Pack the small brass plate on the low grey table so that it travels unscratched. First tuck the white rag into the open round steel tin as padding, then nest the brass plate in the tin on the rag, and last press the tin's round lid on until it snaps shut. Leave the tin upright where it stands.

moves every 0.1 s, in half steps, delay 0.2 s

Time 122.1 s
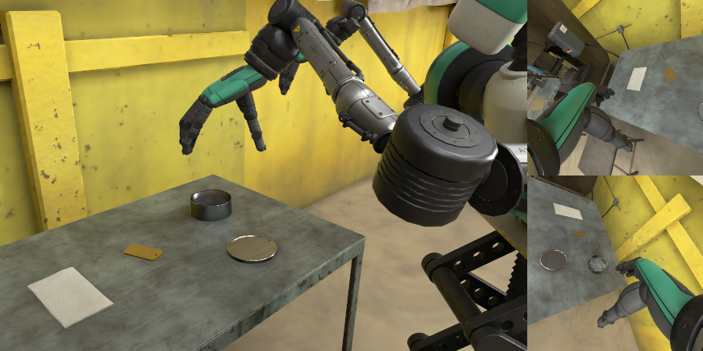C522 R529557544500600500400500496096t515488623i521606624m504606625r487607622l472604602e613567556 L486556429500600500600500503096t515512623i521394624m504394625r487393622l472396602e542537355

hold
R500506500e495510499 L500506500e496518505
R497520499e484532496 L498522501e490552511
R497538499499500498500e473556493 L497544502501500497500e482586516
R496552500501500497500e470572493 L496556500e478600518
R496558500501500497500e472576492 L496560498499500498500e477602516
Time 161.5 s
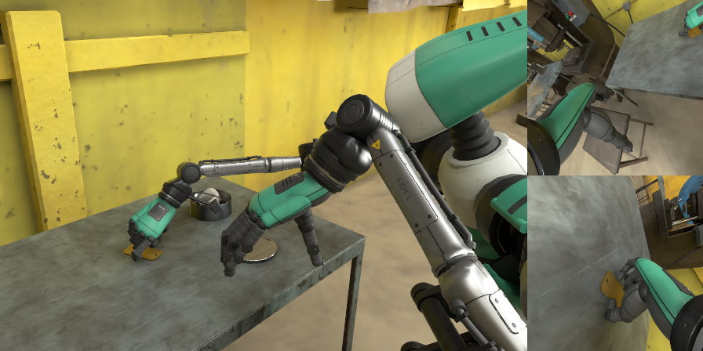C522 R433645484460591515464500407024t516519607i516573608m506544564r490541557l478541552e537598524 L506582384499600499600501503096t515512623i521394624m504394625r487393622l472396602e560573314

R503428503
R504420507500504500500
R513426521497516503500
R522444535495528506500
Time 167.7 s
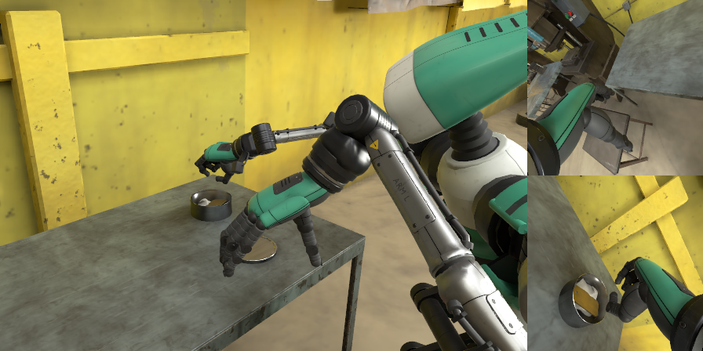C522 R468618539481590540409469528008t517530607i518563608m506543574r490541566l479539560e574584556 L505582384500600499600500503096t515512623i521394624m504394625r487393622l472396602e560573314

Rt500456513i498542508m497538538r497516536l500502523
Rt496442498i503551497m496568533r496557547l495530543
Rt497456489i506540490m497569515r497580530l490571531
Rt496475485i505524490m502550496r499568505l489578503
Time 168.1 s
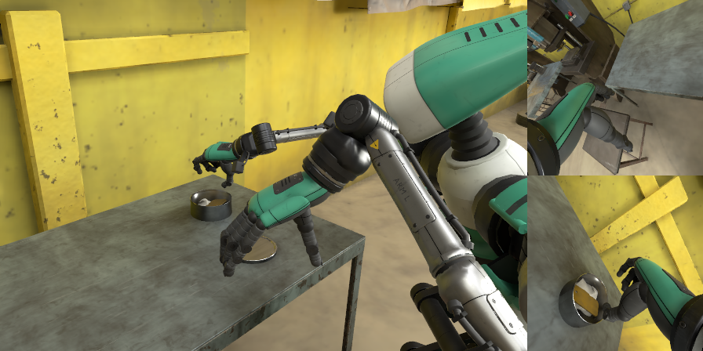C522 R469618538481590540409469528065t517500622i515597618m503564606r489546591l479538575e574584556 L505582384500600499600501503096t515512623i521394624m504394625r487393622l472396602e560573314

Rt500491492m502525493r502534492l495555481
Rt501496496r501516492l500522483
Rt502501501i500499501m501501501r501503500l503501499
R507500489497496499500t501504504i500495504m500495504r500498503
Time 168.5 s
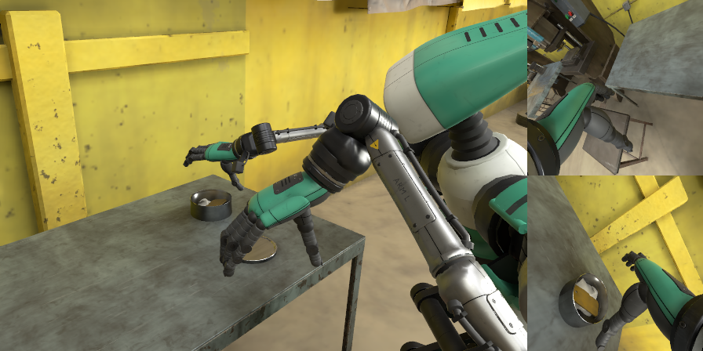C522 R469618538481590540409469528096t514464607i521629607m504628609r487624609l468621589e574584556 L505582384500600499600501503096t515512623i521394624m504394625r487393622l472396602e560573314

R515500474494488495500t500505504m500494504
R523500455493480492500t500505504i500497503m500495504l501499501
R531502440490474488500t500504503i500497503r500499501
R535504432489470487500i500497503
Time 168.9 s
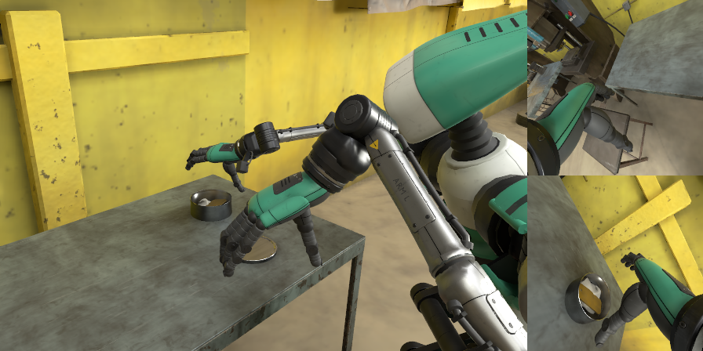C522 R471619535481591537407471523096t515468610i521625610m504625613r487624610l471619591e575583557 L505582384500600499600500503096t515512623i521394624m504394625r487393622l472396602e560573314

R536504430488468487500t500502501i500499500m500499500
R536504428488468487500t500498499i500500501m500499500
R538504427487470485500t500501501i500499501
R538504429487470485500t500508504i500495503m500497501
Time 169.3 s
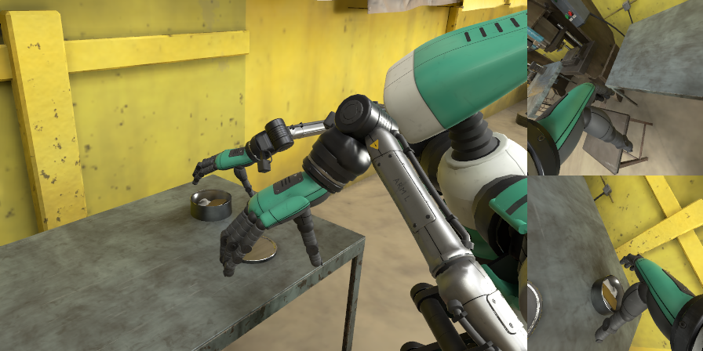C522 R478620520483595526402481504096t515471613i521623612m504622615r488623611l471619591e579580558 L505582384500600499600500503096t515512623i521394624m504394625r487393622l472396602e560573314

R536504430488468487500t500499500i500499501m500500501
R536504430488468487500t500498499m500501500
R536506428487470485500
R534518430487470485500
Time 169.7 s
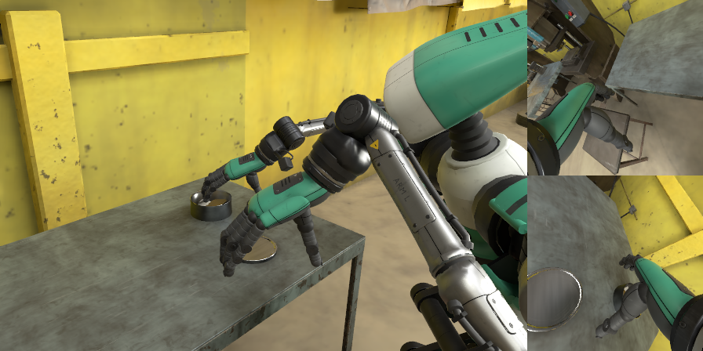C522 R487621505488598515402490483096t515473615i521621614m504621615r488623611l471619591e581578559 L505582384500600499600500503096t515512623i521394624m504394625r487393622l472396602e560573314

R531532433488472487500
R524550450491478490500
R517562467494486494500
R508560485497492497500
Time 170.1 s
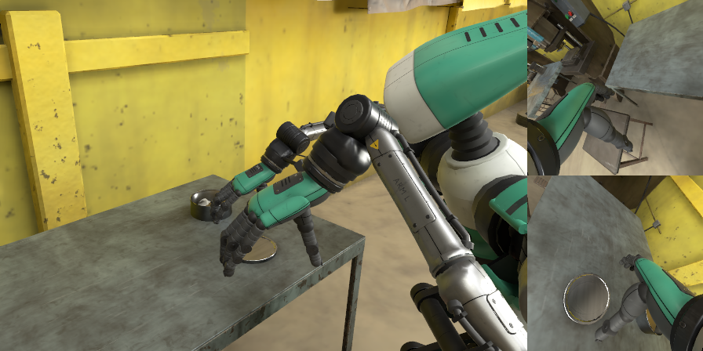C522 R494626491496600505407498464096t516471613i521622614m504622615r488623611l471619591e579580558 L505582384500600499600500503096t515512623i521394624m504394625r487393622l472396602e560573314

R503550495
R502530499
R502512499
hold
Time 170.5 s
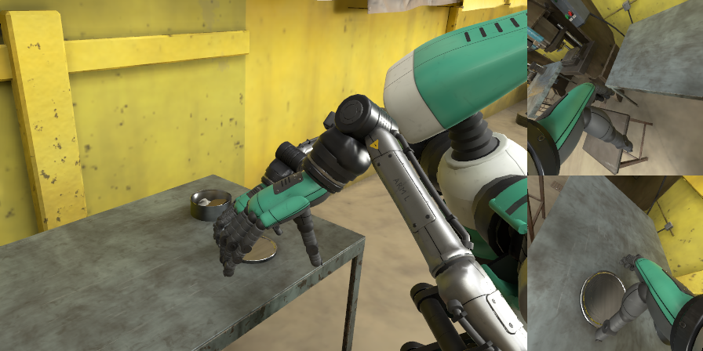C522 R496637488498600503409499459096t516471613i521622614m504622615r488623611l471619591e579583558 L505582384500600499600500503096t515512623i521394624m504394625r487393622l472396602e560573314

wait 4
R498498501
hold
hold
hold
